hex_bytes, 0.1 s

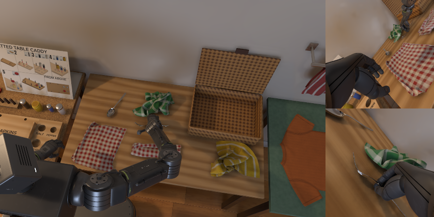R -58 1407 610, 0 100 0, -11 0 99, 0, tips 12 39 102, 17 44 105, 3 41 104, -10 39 102, -23 40 92. L -498 1274 414, 14 96 23, -52 27 -81, 29, tips 13 -18 104, 18 -60 105, 3 -60 106, -10 -60 103, -23 -62 92. Base. Camera 1420, 1 89 45, 100 -1 0

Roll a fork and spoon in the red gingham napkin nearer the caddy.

81E7F178480380180EFFF800800800800800800800800800800800800800800800800800800800800800A46800800800800800800800800800800800800800800800800800800
